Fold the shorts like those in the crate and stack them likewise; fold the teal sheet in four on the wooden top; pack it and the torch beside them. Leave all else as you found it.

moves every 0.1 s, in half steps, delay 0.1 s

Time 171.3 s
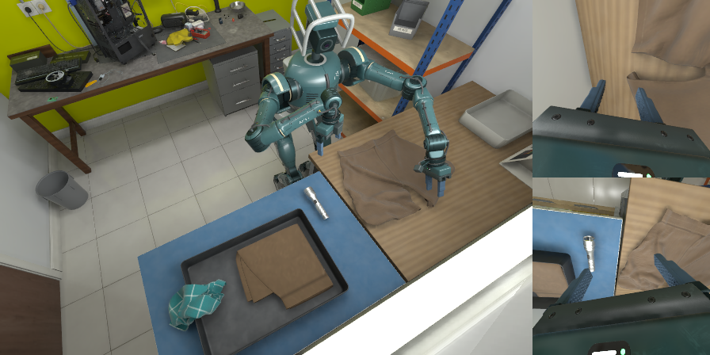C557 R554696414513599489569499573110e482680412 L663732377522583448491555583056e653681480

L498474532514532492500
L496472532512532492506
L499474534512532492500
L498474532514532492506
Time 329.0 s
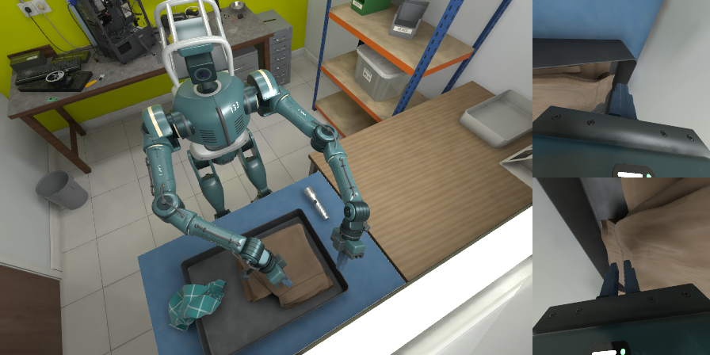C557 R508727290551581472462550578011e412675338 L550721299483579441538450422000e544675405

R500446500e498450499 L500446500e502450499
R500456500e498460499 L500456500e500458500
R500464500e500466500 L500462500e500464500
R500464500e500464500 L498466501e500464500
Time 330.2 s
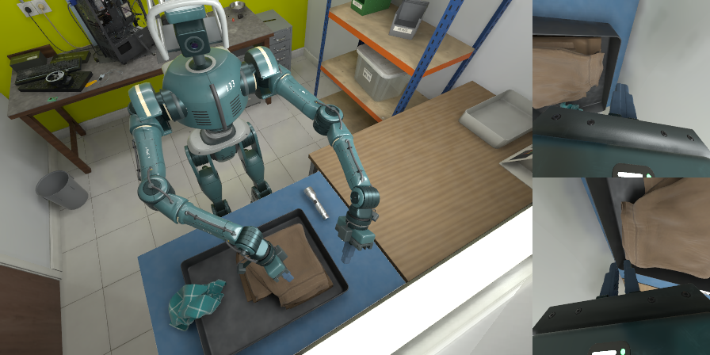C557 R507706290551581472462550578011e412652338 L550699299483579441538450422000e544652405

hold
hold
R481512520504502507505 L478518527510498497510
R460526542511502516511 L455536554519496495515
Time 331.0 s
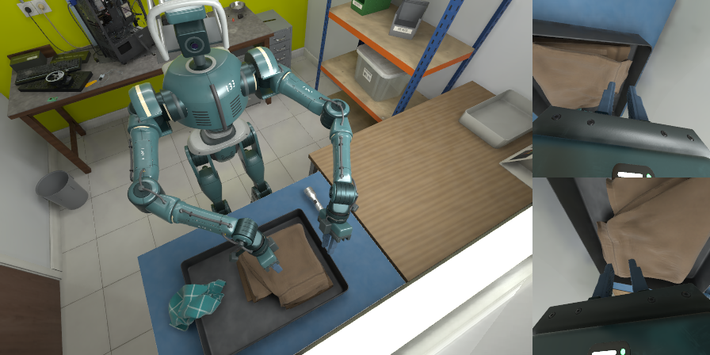C557 R497713301539590478458538583027e405652336 L538709313489589455539462416022e550652412

R452530551512504520500e482492497 L445544565524496496500
R450530551512504520505e484498496 L445544565524494496507
R450532551514504519500e481502497 L445546565524494496500
R449532549514504519506 L445544563523496494508e493502489
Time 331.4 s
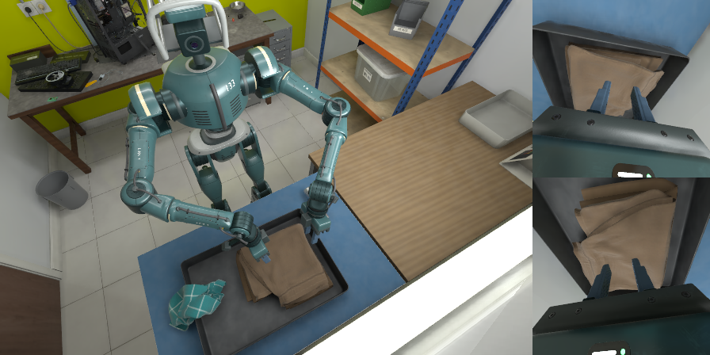C557 R486720312525596486457524587038e401652336 L526719327494596471541476412036e552653414

R452528551512502520500 L445542563525496493500e491498490
R455528548511502518500 L448540560524496496500
R472518528507502511500 L469524538514498498500
L489508513
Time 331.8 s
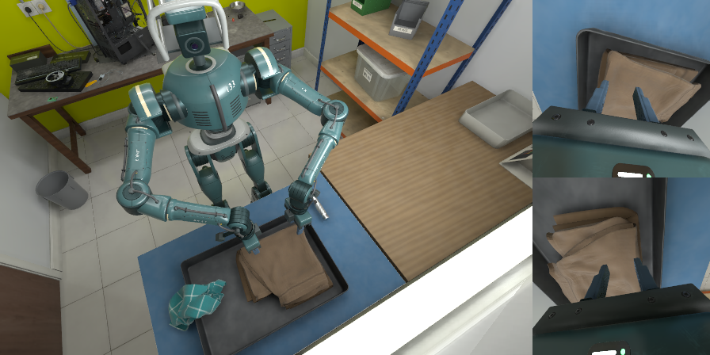C557 R476726321512599493456512589044e397653335 L515727340498599487543489410044e550653412

hold
L500500500
R500504500 L500504500
R499524504504500501500 L499524502504500501500
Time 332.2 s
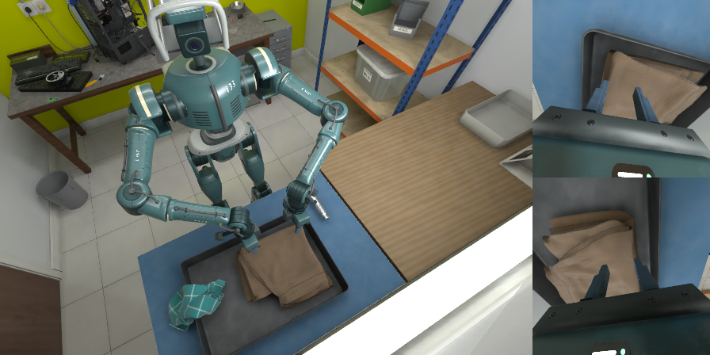C557 R476726322511599494457511589044e397653335 L514728341498599487543489410044e550654412

R498546507507500504503 L498546507507500504503
R498556507507500504500 L498558507509500504500
R498556509507500504500 L497558505507500504500
R497544505 L497546503
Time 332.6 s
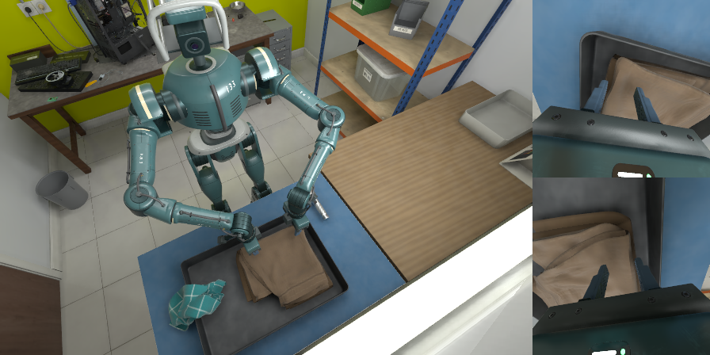C557 R476736323509600498456505590047e399658336 L514737342496600493543495410047e548658411

R499532502 L499534502
R500528500 L500528500500500500500
R500524500 L500526500
R500516500 L500516500
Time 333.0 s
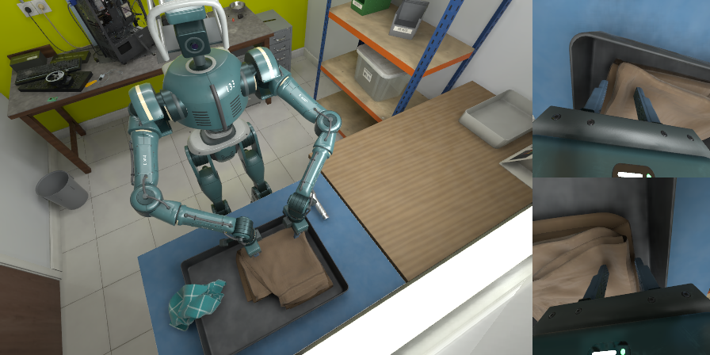C557 R475742324508600499456504590047e401662337 L514744342495600493543496410047e546663410

hold
hold
R498514501
Re504500501
hold
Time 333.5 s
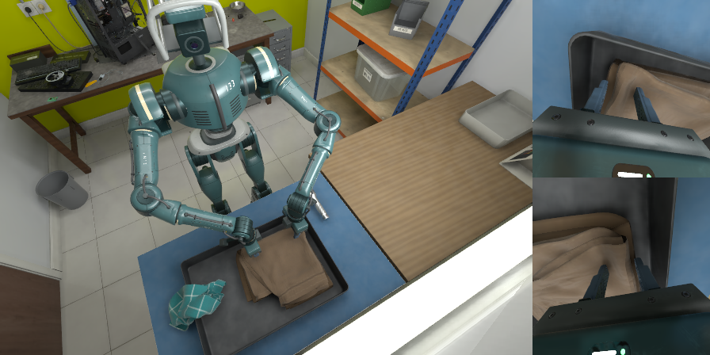C557 R475743324509600498456505590047e401663338 L514745342496600492544495410047e546664410

hold
hold
R500510500500500500486 L502508499500500500486
R500506500498500499472 L501506498498500499472
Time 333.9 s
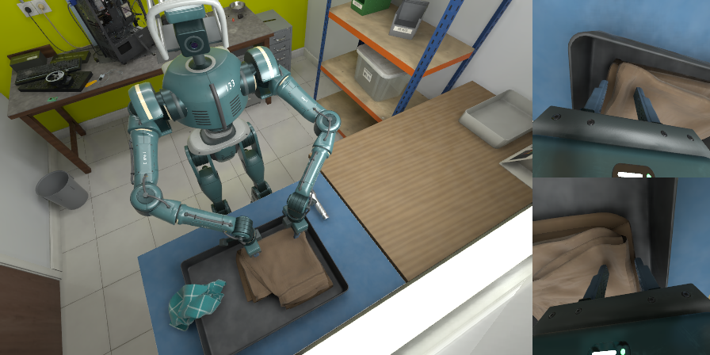C557 R475743324509600498457506590047e401662337 L514745342496600492543495410047e546664410

R499506498 L501504498498500499500
hold
R497506503
hold
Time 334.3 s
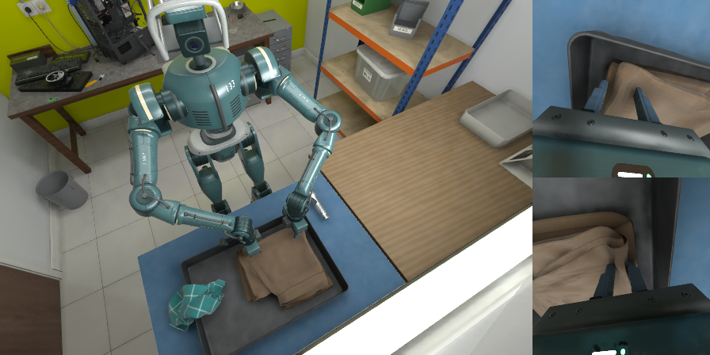C557 R476742323510599496457508590021e400662337 L514744342497600490543493410047e546663410

hold
hold
hold
L501506504502500501497
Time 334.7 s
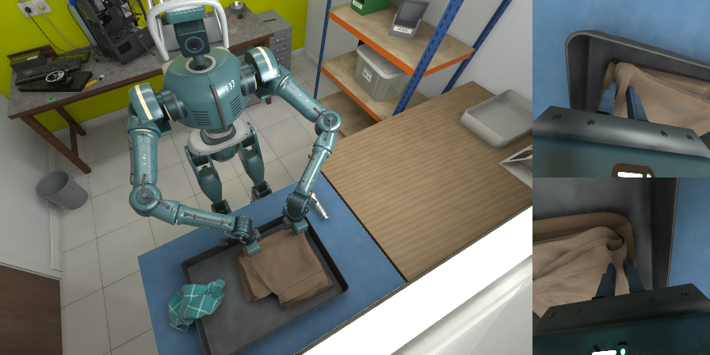C557 R476742323510599496456507590020e400661337 L514744342497599490543492410020e546663410

hold
R498506501500500500490 L501506502502500499491
R498506501500500500490 L501506502502500499491
R498506501501500502493 L502508501502500499494
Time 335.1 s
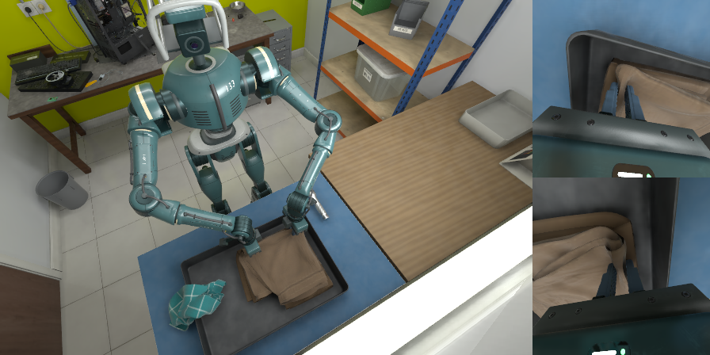C557 R476742323510599496456508590015e400661337 L514744342497599490543492410011e546663410

R499506498501500502494 L502508501502500499494
R499508498500500500495 L504510505502500499500
hold
hold
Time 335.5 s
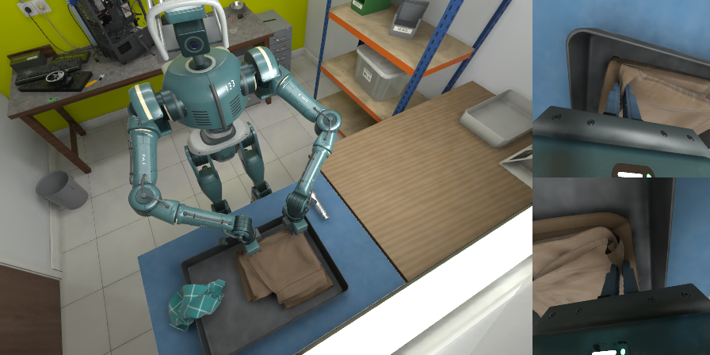C557 R475742324510599496456508590009e400661337 L514744341497599490543492410007e546663410

hold
R499490498 L504492505
R499472498 L504472505e509478502
R499460498 L501458504e511470501
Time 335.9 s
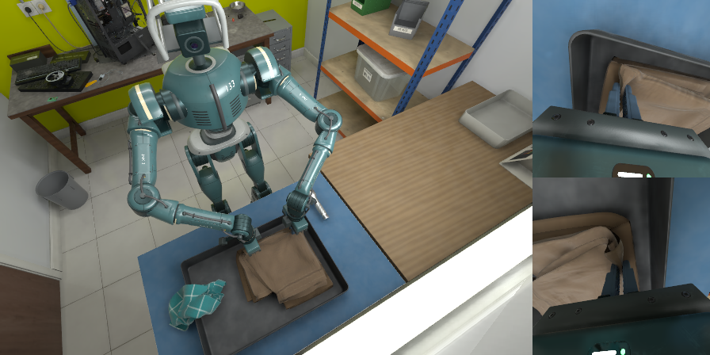C557 R475740323510599496456508590008e400661337 L514742342497599490543492410007e547663411

R500454500 L501452502
R500454500 L501452502
R499458498 L500456500
R498474499 L500474500
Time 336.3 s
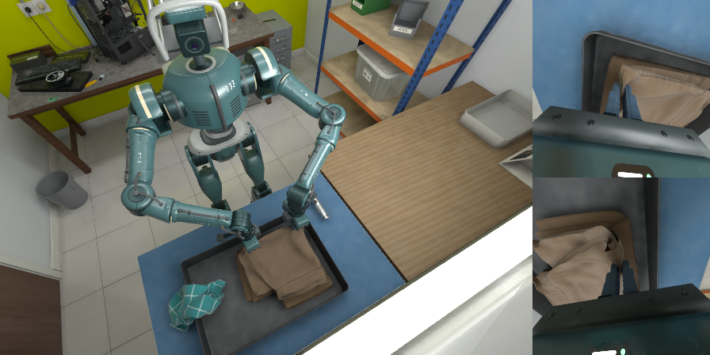C557 R476731324510599496456508590008e398656336 L514732342497600491543493410007e549657411

hold
L502498499
R500500500
L500500500
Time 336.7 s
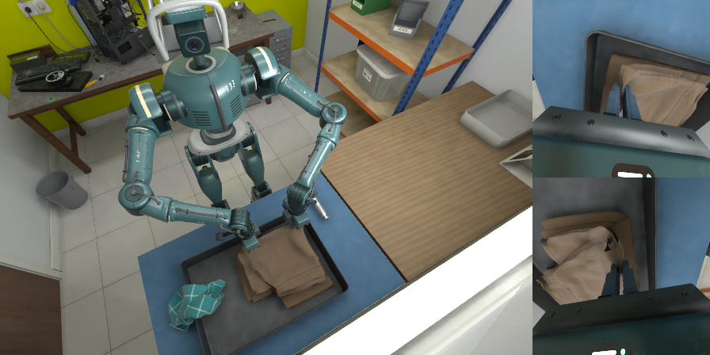C557 R475728323510599496456508590008e397655335 L514730342497600491543493410007e549655411

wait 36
R500498500 L500496500
R498482501 L500482500498500499500
R498466501496500499500 L501464502495500497500
R498458501493502498500 L499456502493500498500
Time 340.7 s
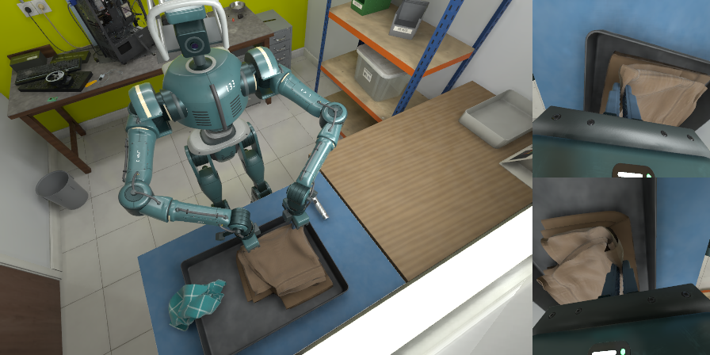C557 R475727323510599497456507590008e397654335 L514729342497599490543492410007e550655411

R498456501493502498500e486468495 L499456502495500497500
R498458499495500497500 L499456502495500497500e507476504
R498458499495500497500 L499456502495500497500e508472506
R500460500493500498500 L500458500493500498500e508474508
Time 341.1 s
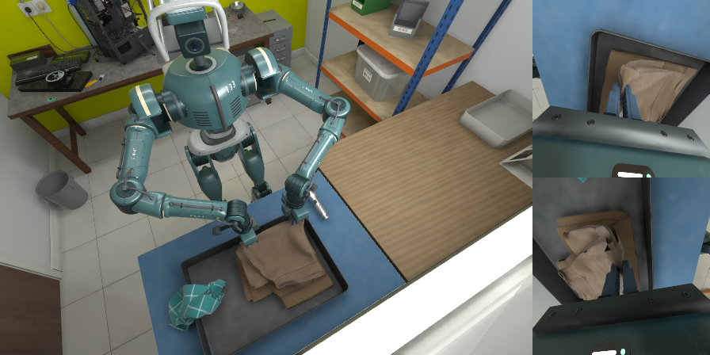C557 R475718324512599492457512589008e395648334 L513720342499599486543488411007e552650413

R499460498493500498500 L502462499495500497500
R501460496495500497500 L503460497495500497500
R501462496495500497500 L501460498495500497500
R501462498493500498500 L501460498493500498500
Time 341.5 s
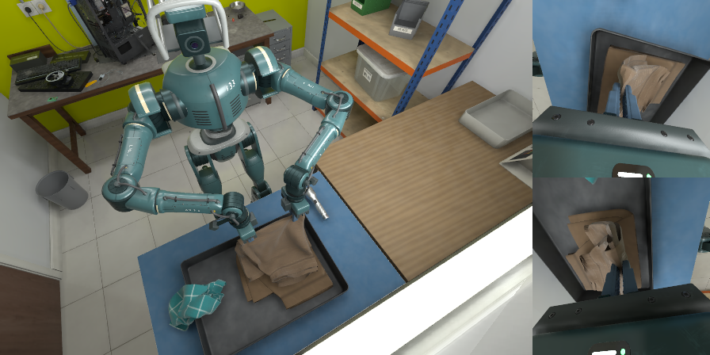C557 R475710323514598488457517589008e393644334 L514711342501598482543483411007e553646414

R499464498 L502464499493500498500
R499476498496500499500 L502476499
hold
hold
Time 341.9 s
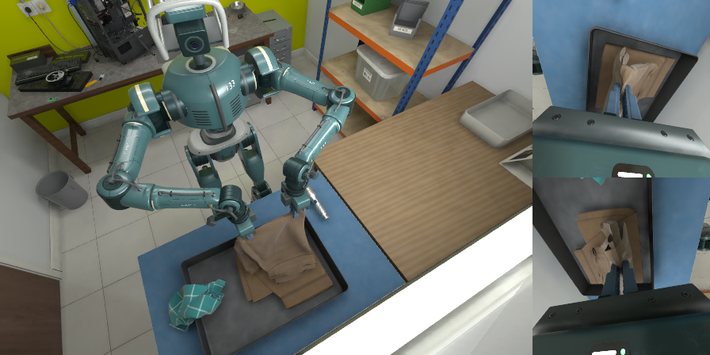C557 R475703323516598485457521588008e391640334 L514704342503598478543479412007e554643416

hold
hold
hold
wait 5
R507474488496500499500 L507474488497500497500
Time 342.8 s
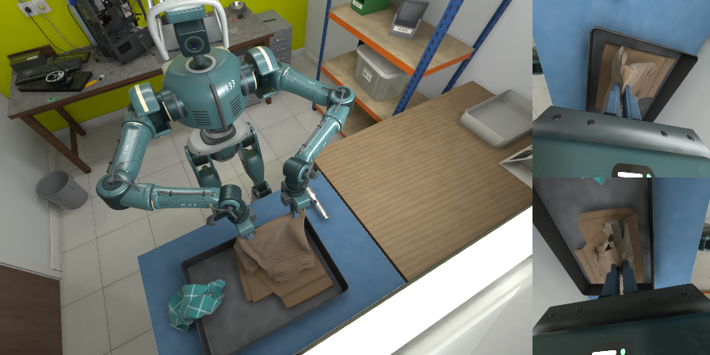C557 R475703323516597484457521588008e391640334 L514704341503598478543479412007e554643416

R514450475493500498500 L515450477493500496500
R515440471491500496500 L515438473491500496500
R515442471491500496500 L517440472491500496500
R517440471491500496500 L517440472490500494500e495468497
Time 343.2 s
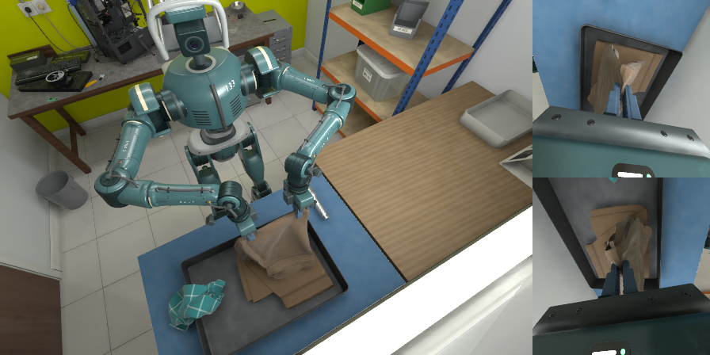C557 R478693318518596480458526587007e392637334 L516694337505596474542474413007e554639415

R516442469491500496500 L517442471490500494500e492470494
R521450463488500495500 L521450463490500494500e493476496
R525458454488500493500 L525456456488500495500
R526462449488500493500 L526462451486500494500
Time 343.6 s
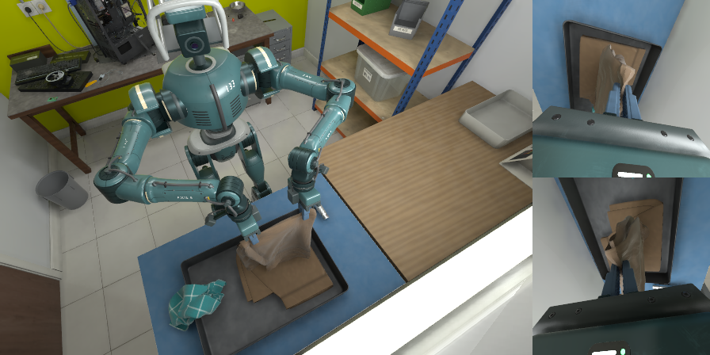C557 R482682311521594473459534585007e395633335 L521683329508594467541467415007e552634414

R526464451486502495500 L526464451486500494500
R526464451486502495500 L527462453486500494500
R526462451486500494500e522482506 L529460453486500494500
R526462451486500494500 L526460451486500494500
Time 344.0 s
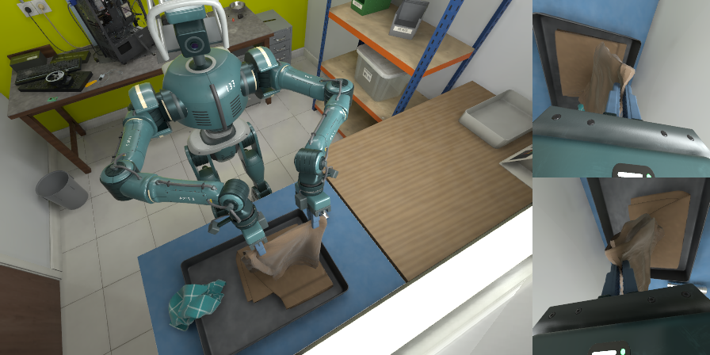C557 R488674300525590465461543582007e400630336 L526675319512590458539457419007e549631411

R526464451486500494500 L525464454486500494500
R525478454488500493500 L525476456488500493500
R521490457488500493500 L523490456488500493500
R522498459488500495500 L522498459488500495500
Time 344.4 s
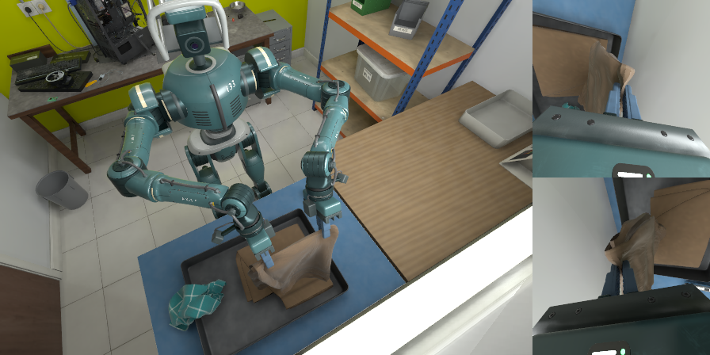C557 R493668290529585457463552577007e405628337 L532669309516585451537448423007e546630408

R522498459488500495500 L522498461488500495500e486498485
R522496461488500495500 L522496461488498495500e483498484
R520496459488500495500 L520494459488498495500
R520496459488500495500 L522498459488500495500
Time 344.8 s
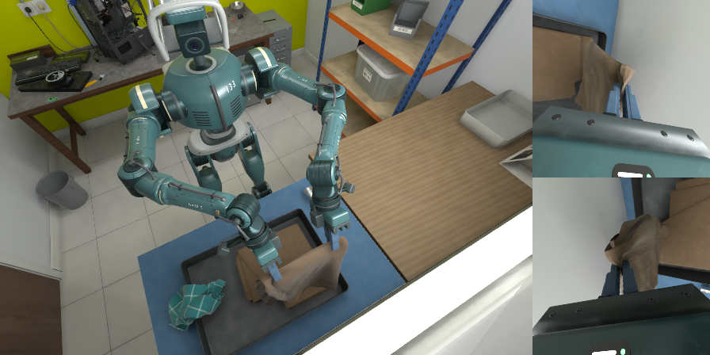C557 R498667282532581450465559573007e410630338 L536669300520581444535441427007e542631405

R520498461488500495500 L520500461488500495500
R518504466491502496500 L518502468491500496500
R512508474493502498500 L512506476495500497500
R509510479495500497500 L511512480495500497500
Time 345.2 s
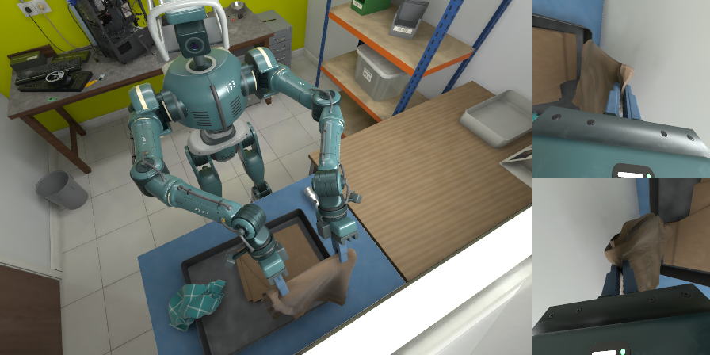C557 R502668274534576445467564569007e416632340 L540669292521576439533436431007e538633401

R509512479 L511512480
R511512478498500499500 L511512478496500499500
R509510481496500499500 L509510481
R505506488 L506506490498500499500
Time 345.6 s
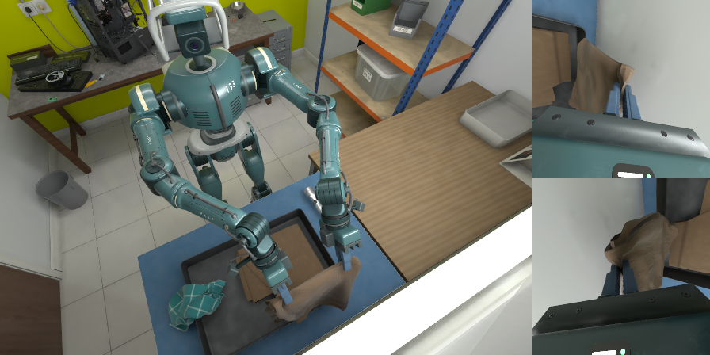C557 R504671269535575444468566568007e421635341 L543672288522575437533434432007e535635398

R501502496 L501500498
hold
hold
hold
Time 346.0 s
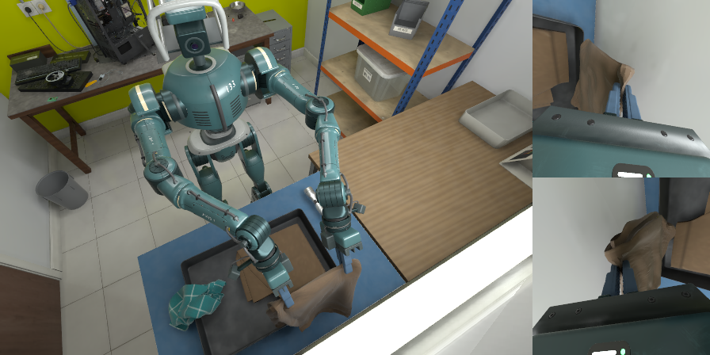C557 R505671268536574443467567567007e423636342 L543673287522574437532433433007e533636397

hold
hold
L502498499
hold
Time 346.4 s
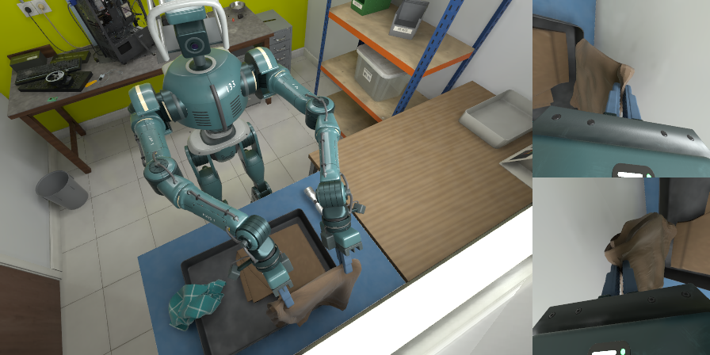C557 R505671268536574443467567567007e423636342 L543673287522574437532433433007e533636397

hold
hold
hold
hold
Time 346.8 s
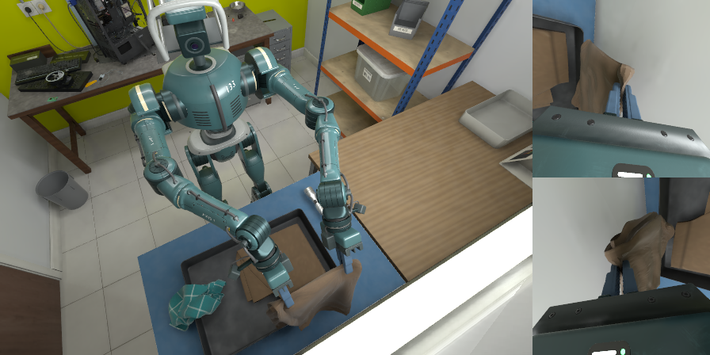C557 R505671268536574443468567567007e423636342 L543673287522574437532433433007e533636397

hold
hold
hold
hold
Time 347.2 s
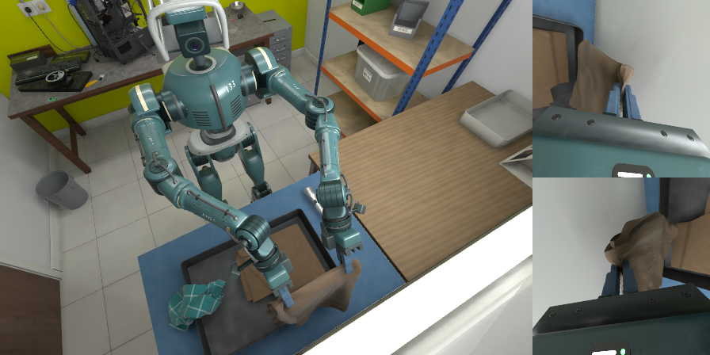C557 R505671268536574443468567567007e423636342 L543673287522574437532433433007e533636397

hold
hold
hold
hold
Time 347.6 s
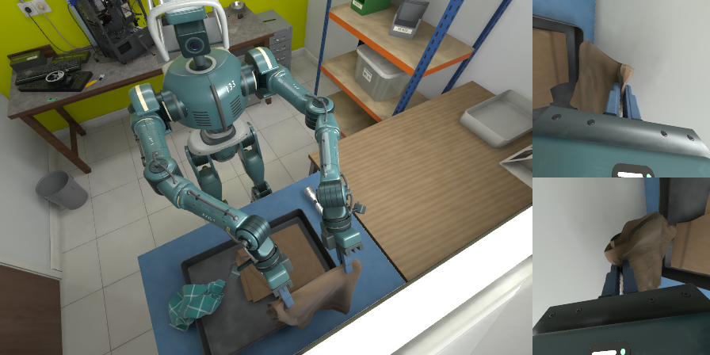C557 R505671268536574443468567567007e423636342 L543673287522574437532433433007e533636397

hold
hold
hold
hold
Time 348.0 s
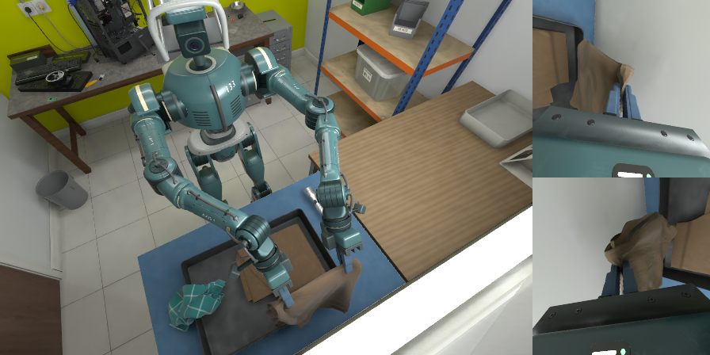C557 R505671268536574443468567567007e423636342 L543673287522574437532433433007e533636397

hold
hold
hold
hold
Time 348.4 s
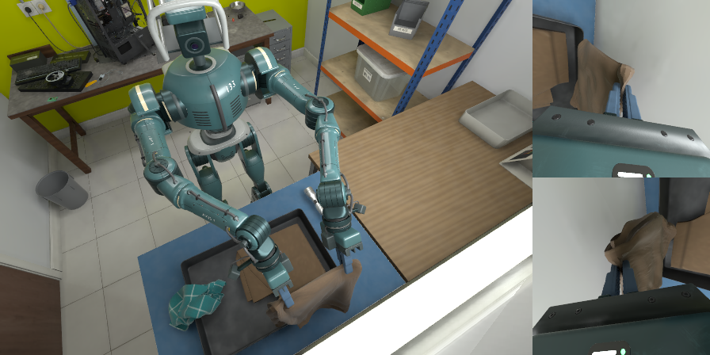C557 R505671268536574443468567567007e423636342 L543673287522574437532433433007e533636397

R500512500 L500510500
R498524501 L501522502
R498530501 L501530502
R500526500e496504499 L500528500
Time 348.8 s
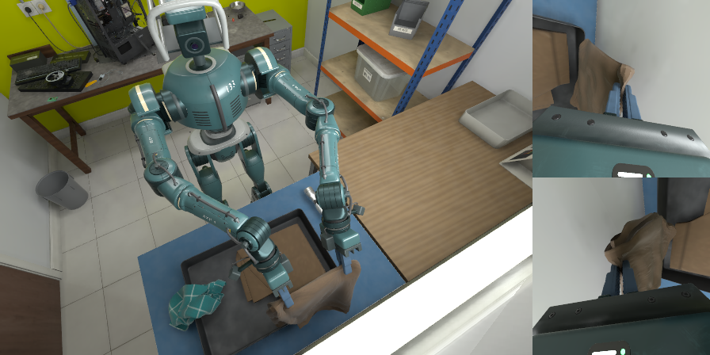C557 R505675269536574443468567567007e422637342 L543676287522574437532433433007e534638397

R498528501 L500528500
R499526502 L499526502
R494528510505500503500 L495526512504500501500
R491524519507500504500 L493524519507498504500
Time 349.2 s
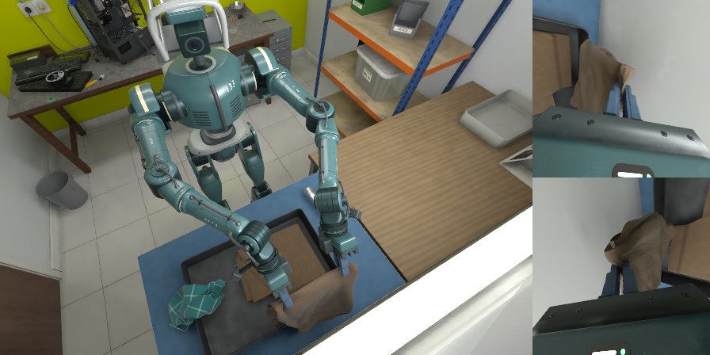C557 R504681269536575444467566567007e422639341 L543682288522575437532434432007e534641397

R488524524510500506500 L489524522509500504500
R487524522510500506500 L488524524509500504500
R489524520509500504500 L489524522509500504500
R492524517509502504500 L492524517510500506500e505500503
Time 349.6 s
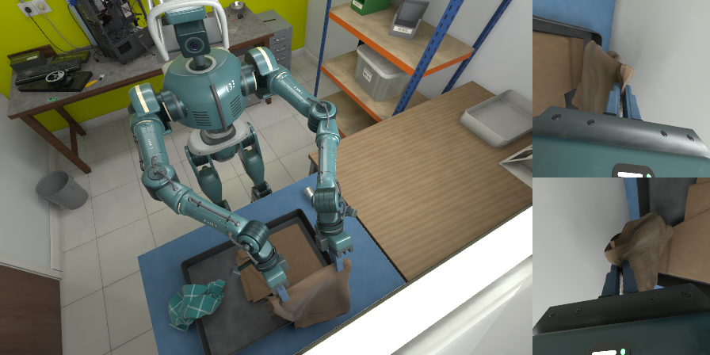C557 R502686273533580449465560572007e420641340 L540688292520580443534440428007e536642398

R492524515507502504500 L493522512507500504500
R493522512507500504500 L493522512507500504500
R491524513507500504500 L494524514509500504500
R494524514509500504500 L494522514509500504500
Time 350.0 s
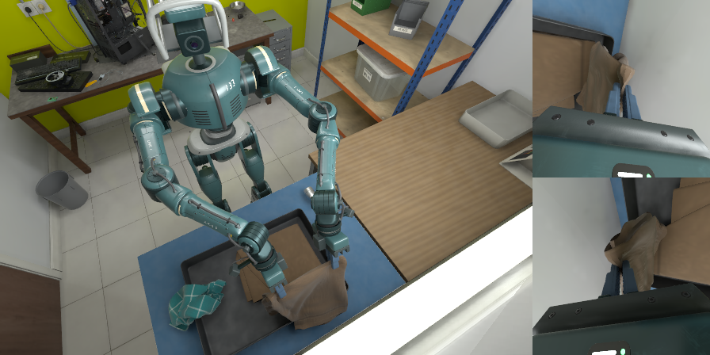C557 R501691276530584454464555576007e419642340 L539693295517584448536446424007e537643399

R493528512510500506500 L493528512507500504500
R492530510508500506500 L492532510507500504500
R492534510507500504500 L494534510509500504500
R492532510507500504500 L494530510507500504500
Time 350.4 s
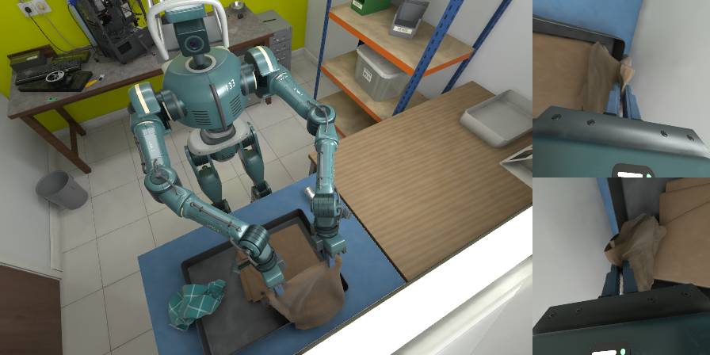C557 R499698279527587460462548579007e420645340 L537699298515587454538452421007e536646398

R495520505 L496520507505500503500
hold
R500500500500500500500
hold
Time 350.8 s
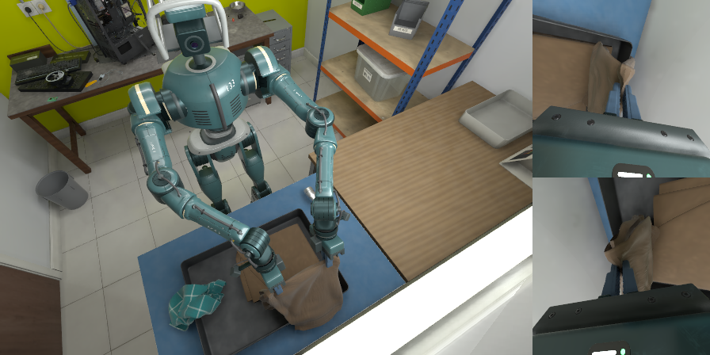C557 R499701280526589462461546580007e420647341 L537703299513589456539455420007e535647398

hold
hold
hold
hold
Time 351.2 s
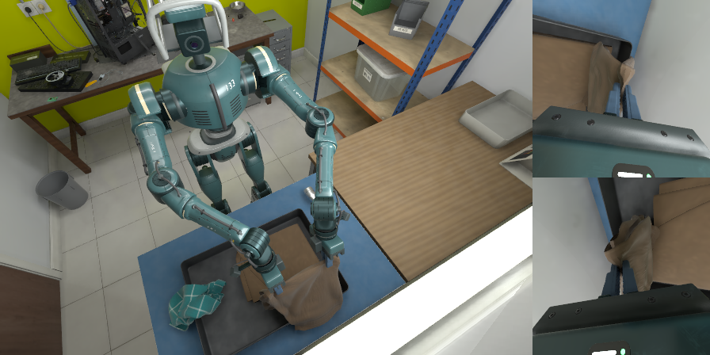C557 R499701280526589462461546580007e420647341 L537703299514589456539455420007e535647398

hold
hold
hold
R496508507 L496508507
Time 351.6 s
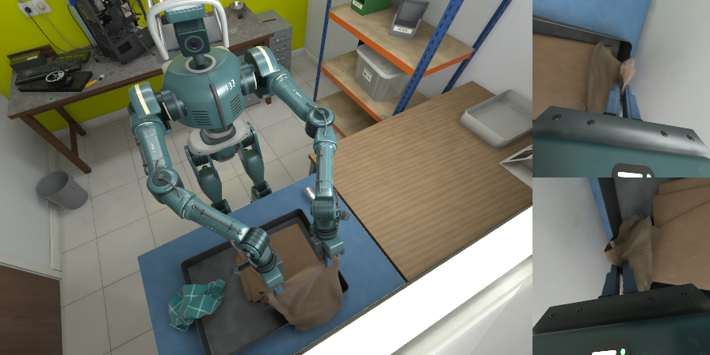C557 R499701280526589462461546580007e420647341 L537703299514589456539455420007e535647398

R492518515502500501500 L492518515
R488524518 L490522517502500501500
R490522517502500501500 L492522517
R489522520502500501500 L489524522504500501500
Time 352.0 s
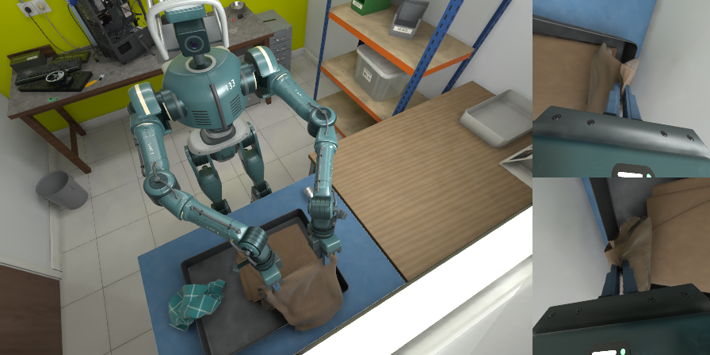C557 R497705283526589463461544581007e417648340 L535706301513589457539455419007e537649399

R486524525505500503500 L488526526504500501500
R485526527505500503500 L487526527505500503500e516502514
R485526527505500503500e479504493 L487526527505500503500
R487524527505500503500e484500496 L488522524505500503500
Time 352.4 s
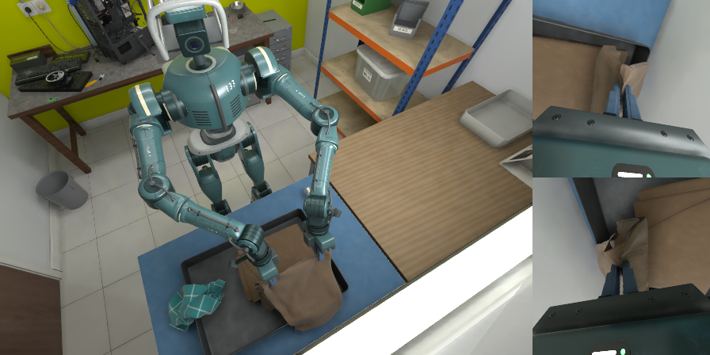C557 R494711288525591466460541582007e413650338 L533712307512591460539458418007e540650402

R488518524505500503500 L488520524505500503500
R488520524505500503500 L488520524505500503500
R486524525505500503500 L488522524507500502500
R485520523505500503500 L488520524507500502500
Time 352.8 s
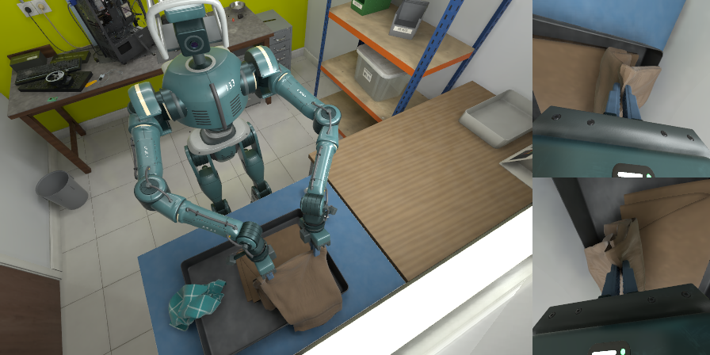C557 R492715293523592469459538583007e410651337 L530717312510592463540462417007e542651404

R485518523505500503500 L486518525505500503500
R485520523507502502500 L488520524505500503500
R488520524507500504500 L488520524507500502500
R486522525505500505500 L486520525507500504500
